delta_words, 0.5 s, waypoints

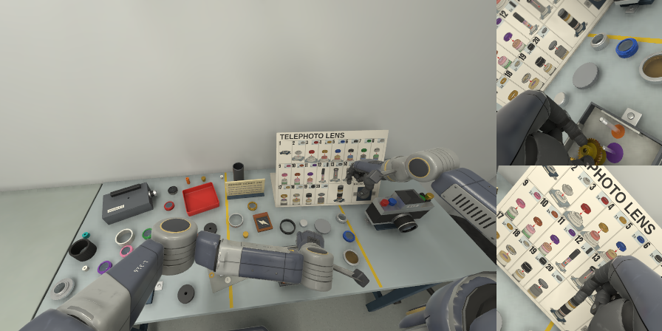R 345 510 408, 0 100 0, -28 0 96, 22, tips 15 21 124, 15 73 126, 6 44 74, -10 40 66, -22 39 59. L 192 650 243, 0 100 0, -35 0 -94, 4, tips 14 -33 124, 16 -59 126, 6 -45 63, -10 -43 56, -22 -42 51. Base. Camera 701, 0 71 71, 100 0 0

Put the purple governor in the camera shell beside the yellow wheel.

R right 0 tipaway 0 open 9t500495500i500505500m500500500r500500499l500500500 L right 1 near 1 tipaway 0 open 10t501507500i499491500m500501510r500502508l501503508 B500500500
